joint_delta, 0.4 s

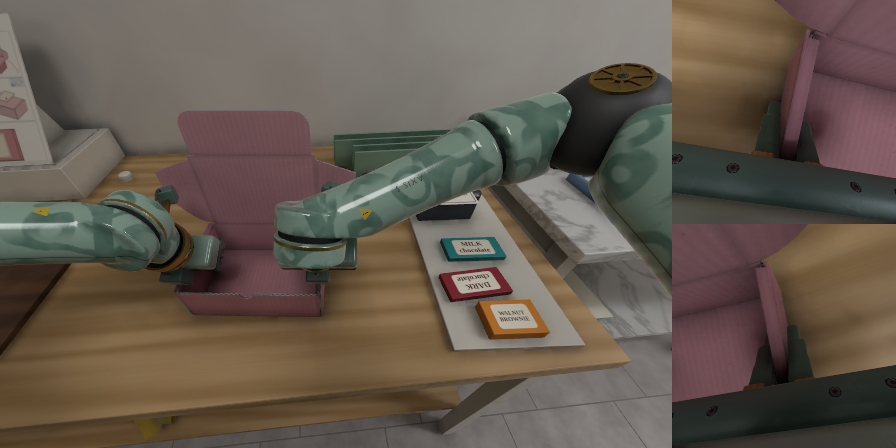R joints 118 13 -111 112 -142 94 -95, 529 -36 832, 47 -7 -88, -16 -99 0, 9. L joints 122 43 -120 119 81 -68 95, 563 171 820, 45 -7 -89, -16 -99 0, 9. Torso joints 184. Base. Head -8 44. Camera 226 -20 1221, 71 -10 -69, -14 -99 -1

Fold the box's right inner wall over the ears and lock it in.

R492498495497493492502499 L490503498503467502517491 B500500500
